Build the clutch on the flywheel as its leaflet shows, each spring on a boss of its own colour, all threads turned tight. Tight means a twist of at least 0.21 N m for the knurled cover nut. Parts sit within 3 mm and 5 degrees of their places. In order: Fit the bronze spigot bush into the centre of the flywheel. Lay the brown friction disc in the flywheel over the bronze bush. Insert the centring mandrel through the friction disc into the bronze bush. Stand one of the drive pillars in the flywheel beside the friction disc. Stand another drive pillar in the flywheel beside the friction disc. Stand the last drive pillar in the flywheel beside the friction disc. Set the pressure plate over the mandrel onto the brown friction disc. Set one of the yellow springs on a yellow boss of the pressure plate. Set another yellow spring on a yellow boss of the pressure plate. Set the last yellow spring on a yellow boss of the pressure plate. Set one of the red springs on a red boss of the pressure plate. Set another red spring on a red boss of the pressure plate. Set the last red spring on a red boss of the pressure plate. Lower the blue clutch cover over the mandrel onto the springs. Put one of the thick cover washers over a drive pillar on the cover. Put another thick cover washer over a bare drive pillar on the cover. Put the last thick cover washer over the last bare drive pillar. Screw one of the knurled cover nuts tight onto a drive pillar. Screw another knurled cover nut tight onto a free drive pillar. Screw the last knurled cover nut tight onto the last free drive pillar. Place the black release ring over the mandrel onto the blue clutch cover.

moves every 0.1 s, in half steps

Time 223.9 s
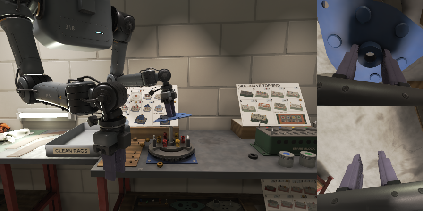C510 R468567361499600501542500591030e391510405 L516555482518598492539500592044e431508529

hold
L503494501
hold
L503494501
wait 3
B500500506
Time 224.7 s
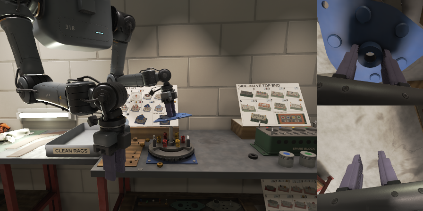C510 R468567361499600501542500591030e391510405 L516555482518598492539500592044e431508529

B500500513
B500500514
hold
hold
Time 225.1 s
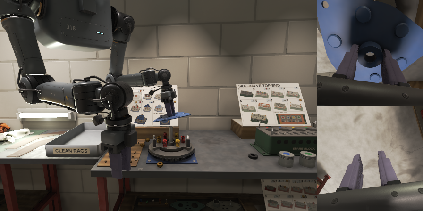C510 R472567363499600501539500592030e393510405 L516555486518598493536500593044e429508530

hold
hold
hold
L498500487503502505500
L495508471504502514500
